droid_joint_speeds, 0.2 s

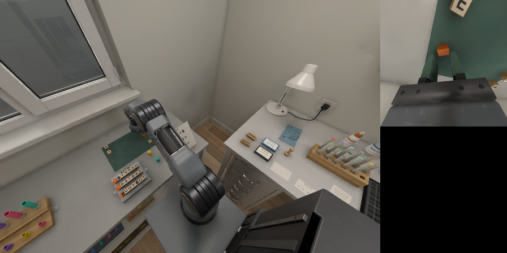R joints 3 58 70 0 52 148, 632 -28 48, 0 0 -100, -50 87 -1, 30. Torso joints 477. Base. Camera -3 113 742, 48 -45 -75, -69 -73 0

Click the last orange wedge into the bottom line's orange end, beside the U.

[-0.01, 0.04, -0.02, 0.00, -0.03, 0.01, 0.68, 0.000, 0.000, 0.000, 0.00]
